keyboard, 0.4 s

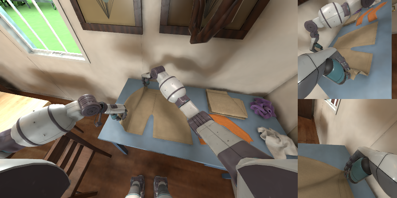R -30 667 692, -7 100 1, -54 -5 84, 0, tips 23 52 151, 30 71 154, 6 68 153. L -196 626 319, -6 100 0, -82 -5 -57, 0, tips 22 -52 151, 29 -72 154, 6 -72 153. Base. Head 0 52. Camera 1542, 0 79 61, 100 0 0

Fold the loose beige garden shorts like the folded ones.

R> d23 r26 s5 j2 L> d41 r44 s8 q1 j2
